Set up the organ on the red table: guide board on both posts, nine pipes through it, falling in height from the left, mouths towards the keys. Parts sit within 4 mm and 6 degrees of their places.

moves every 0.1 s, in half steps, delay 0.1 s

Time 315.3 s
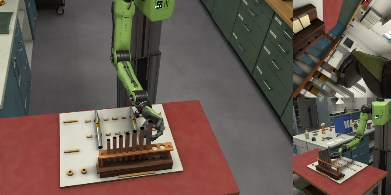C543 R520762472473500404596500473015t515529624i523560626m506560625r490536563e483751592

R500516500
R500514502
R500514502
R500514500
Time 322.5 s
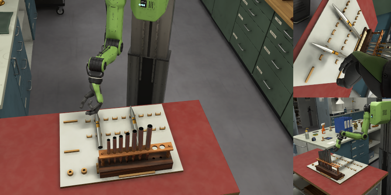C543 R445779525433562459574554460024t515527624i523566625m506566625r490540566e472752619

hold
hold
hold
R507512494508498498500t500497500i501503500m500503500
R514526488518494497500
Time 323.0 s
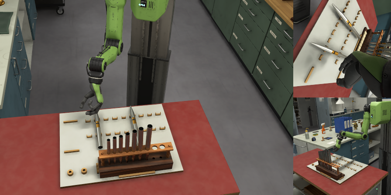C543 R445779525433562459574554461024t515527624i523566625m506566625r490540566e472752619

R520534482526490495500
R524538481528490495500i500501500
R527536485530488494500
R528534489531488494500
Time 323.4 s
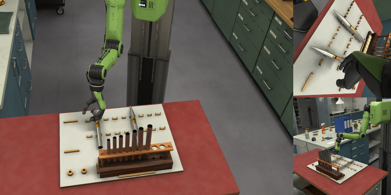C543 R449786522437570466578557474030t515524624i524569625m506569625r490540566e473749611

R531530492531486494500
R531530494530486494500
R530526496528488495500
R527520499528488495500
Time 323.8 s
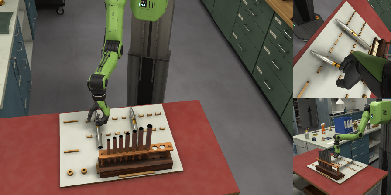C543 R455793520444579477582557495030t515524624i524569625m506569625r490540566e473744599

R525512500524488496500
R521508501519490495500
R515508502514494497500
R511508501510496498500
